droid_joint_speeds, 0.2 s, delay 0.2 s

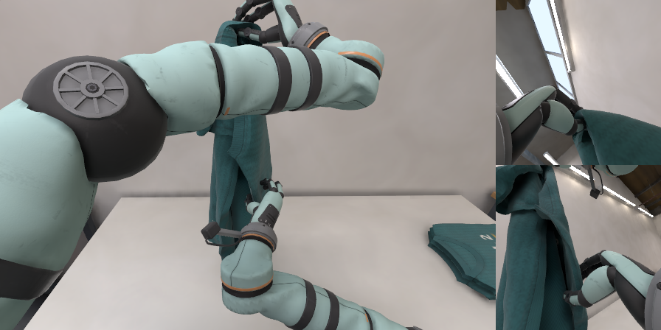R joints 47 14 -51 110 -12 -113 153, 521 -23 1215, 93 24 -26, 35 -75 55, 28, tips 13 18 104, 17 59 105, 4 58 105. L joints 129 9 -100 51 73 -140 122, 558 6 1529, 53 83 -15, -27 0 -96, 1, tips 11 -28 105, 18 -41 105, 3 -42 107. Torso joints 363. Base. Head 0 28. Camera 100 -1 1520, 87 0 -49, 0 -100 0

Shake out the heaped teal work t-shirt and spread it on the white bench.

[0.00, 0.00, 0.00, 0.00, 0.00, 0.00, 0.00, 0.82, -0.002, 0.011, 0.000, 0.000, -0.017, 0.000, 0.000, -0.015, 0.000, 0.00, 0.00, 0.00, 0.00, 0.00, 0.00, 0.00, 1.00, 0.000, 0.000, 0.000, 0.000, 0.000, 0.000, 0.000, 0.000, 0.000, 0.000, 0.000, 0.000, 0.00, 0.00, 0.00]
